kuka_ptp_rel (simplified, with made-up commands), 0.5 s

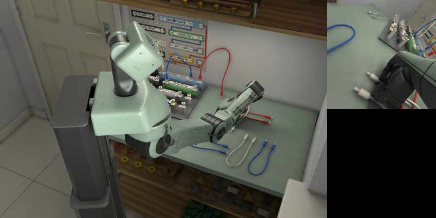R joints -47 51 43 34 -98 -95, 443 547 5, 4 -3 -100, -83 56 -5, 6, tips 22 38 129, 24 74 130, 8 52 90, -13 48 80. Torso joints 582. Base. Camera 136 -785 1249, -1 76 -65, 100 -3 -4

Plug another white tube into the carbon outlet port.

PTP_REL {A1 0.06, A2 0.72, A3 -3.39, A4 -0.18, A5 2.15, A6 -1.51}
GRIP(0.6)
SET_thumb({thumb_x 0.1, thumb_y 5.2, thumb_z 0.3})
SET_index({index_x 0.1, index_y -6.2, index_z 0.7})
